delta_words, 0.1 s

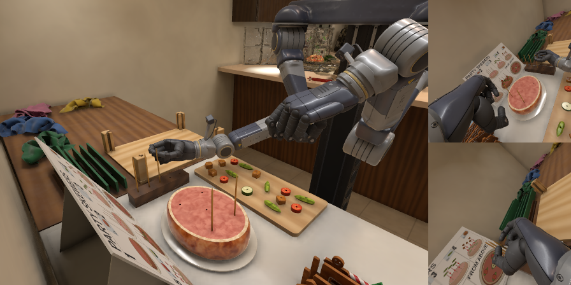R -176 351 649, -55 -3 -84, -84 0 55, 4, tips 18 33 106, 18 61 108, 6 44 74, -10 40 66, -22 39 59. L 147 206 437, -20 97 15, 97 18 14, 14, tips 17 -27 106, 17 -68 108, 6 -44 75, -10 -40 66, -21 -39 60. Base. Camera 489, 0 43 90, 100 -1 0

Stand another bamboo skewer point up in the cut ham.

R right 0 close 4t499504501i500495500m499500500r500500500l501500499 L right 0 close 1t500500500i499500500m500500500r500500500l500500500 B500500500
